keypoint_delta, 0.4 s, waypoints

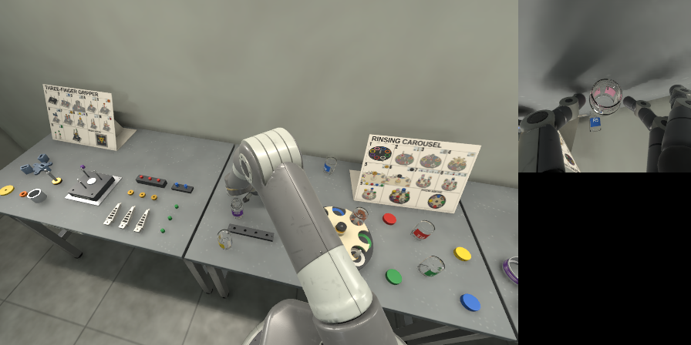R 77 821 641, 55 69 47, -51 -16 84, 66, tips 0 -46 175, 30 113 167, 0 44 178, -30 115 165. Base. Camera 854, 0 75 66, 100 0 0

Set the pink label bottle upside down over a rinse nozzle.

R523483511468531482464529490t500498500i500511491m500501500r500509492 B500500500
